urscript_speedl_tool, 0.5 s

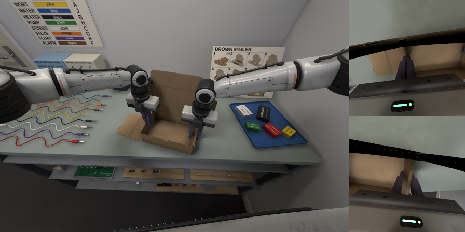R 91 485 308, -2 100 0, 96 2 -28, 22. L -129 471 374, 0 100 0, 96 0 -28, 2. Base. Head -6 48. Camera 515, 0 74 67, 100 0 0

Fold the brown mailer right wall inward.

speedl(in_tool([0.000, 0.000, 0.000, 0.00, 0.00, 0.00]), a=5) # right
rq_move(254) # right
speedl(in_tool([0.000, 0.000, 0.000, 0.00, 0.00, 0.00]), a=5) # left
rq_move(255) # left
set_base([0.000, 0.000, 0.000])
set_head([0.00, 0.00])
